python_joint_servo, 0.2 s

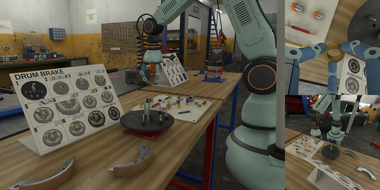R joints 8 12 106 0 55 -89, 436 -67 175, 0 -1 -100, 17 99 -1, 33, tips 0 -21 146, 22 13 146, -23 13 146. Torso joints 289. Base. Camera -9 787 355, 49 -83 -25, -86 -51 -1
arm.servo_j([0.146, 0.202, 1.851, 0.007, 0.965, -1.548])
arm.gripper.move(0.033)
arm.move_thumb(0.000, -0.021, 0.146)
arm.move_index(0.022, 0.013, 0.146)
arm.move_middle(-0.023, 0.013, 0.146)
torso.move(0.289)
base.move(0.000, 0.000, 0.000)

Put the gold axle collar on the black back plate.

arm.servo_j([0.037, 0.140, 1.902, -0.001, 0.980, -1.435])
arm.gripper.move(0.018)
arm.move_thumb(0.000, -0.003, 0.137)
arm.move_index(-0.003, 0.000, 0.132)
arm.move_middle(0.002, -0.001, 0.131)
